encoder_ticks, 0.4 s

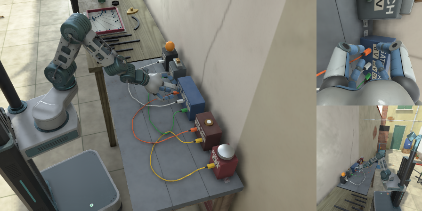R joints -43 88 22 125 -24 -16 20, 630 -145 70, 78 -23 -58, 20 -79 58, 52, tips 0 -31 158, 40 0 159, 0 40 159, -31 0 158. Torso joints 515. Camera 48 -985 990, 36 60 -71, 86 -52 0
1554,3051,2300,3466,1775,1862,2281,52,0,-31,158,40,0,159,0,40,159,-31,0,158,515

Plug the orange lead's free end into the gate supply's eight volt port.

1552,3054,2294,3472,1774,1864,2280,44,0,-32,158,32,0,158,0,32,158,-31,0,158,515
